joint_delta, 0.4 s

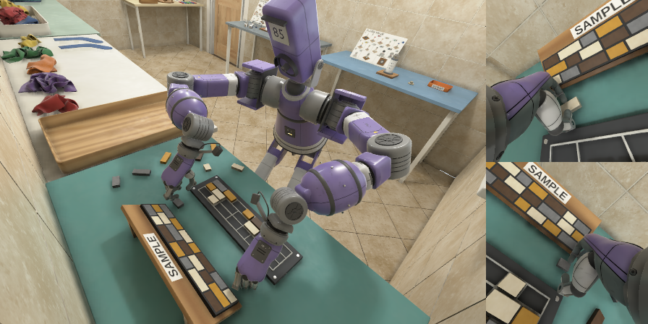R joints 129 35 -91 95 -114 82 -108, 606 -110 33, -14 2 -99, 97 -18 -14, 15, tips 17 26 107, 17 68 108, 7 44 74, -10 40 66. L joints 141 36 -120 79 78 -46 52, 691 189 5, 0 0 -100, -100 2 0, 8, tips 17 -30 107, 18 -63 108, 7 -44 68, -10 -40 60. Torso joints 297. Base. Camera 954 277 605, -67 -37 -64, -55 83 10

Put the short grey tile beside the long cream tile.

R498500499501498498502501t499499500i500500500m500500500r500500500 L502500501500502497498492t500494498i501506498m500500497r500499496 B500500500
